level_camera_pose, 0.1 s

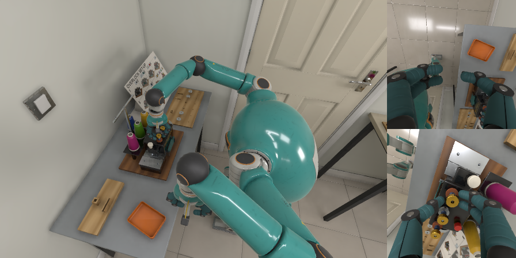R -138 731 599, -2 100 0, -98 -2 -21, 27, tips 0 -22 146, 12 21 147, -12 21 147. L 10 605 213, -1 100 0, -97 -1 22, 30, tips 0 24 129, 12 -23 131, -12 -23 131. Base. Camera 918, 3 75 66, 100 -4 0
R465683400498600500402498479027t500500500i500500500m500500500 L503651303499600500403499522030t500500500i500500500m500500500 B500500500

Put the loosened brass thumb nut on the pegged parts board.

R466683400498600500403498476016t500506500i500495500m500495500
